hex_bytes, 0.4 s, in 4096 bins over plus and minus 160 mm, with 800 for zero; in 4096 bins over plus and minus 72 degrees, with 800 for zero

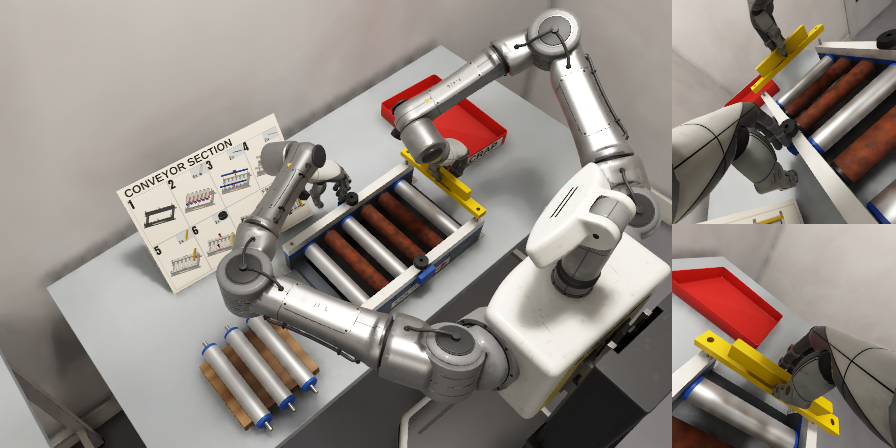R 233 1139 956, 0 100 0, 76 0 65, 11, tips 16 36 134, 25 64 135, 7 64 135, -11 63 131. L -49 1187 919, 0 100 0, -86 0 -51, 39, tips 14 -22 134, 23 -75 135, 7 -79 135, -11 -80 131. Base. Camera 1303, -2 82 58, 100 3 0

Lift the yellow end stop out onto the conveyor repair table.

7F67F57F9800800800FFF8008008008097EC7FF800800800800800800A1882E7FD8008008009CB8008008008107CC8008007EC80C800800800800800800
